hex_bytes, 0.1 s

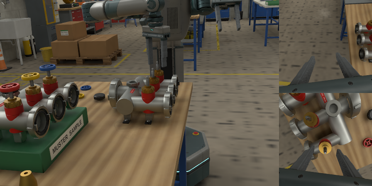R 59 335 1347, 0 100 0, -67 0 74, 74. L 390 202 1384, -2 79 -61, -100 0 4, 70. Base. Camera 513, -2 33 94, 100 6 0

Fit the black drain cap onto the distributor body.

86388878880080481D64B80080080080080080074A800800800
